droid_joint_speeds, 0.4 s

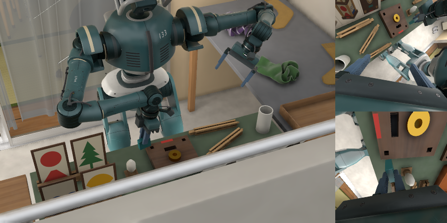R joints 80 28 -93 121 -102 100 -3, 330 -98 103, 1 -20 -98, 99 12 -1, 17. L joints 74 90 -54 126 -52 90 -3, 295 277 289, -6 -50 -86, -68 -62 40, 110. Torso joints 377. Base. Camera 1559 -474 1378, -70 27 -66, 36 93 0

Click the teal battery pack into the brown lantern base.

[0.13, -0.72, -0.12, -0.71, 0.20, -0.05, 0.30, 1.00, 0.01, -0.01, 0.01, -0.01, 0.01, 0.01, 0.01, 0.00, -0.005, 0.000, 0.000, 0.000]
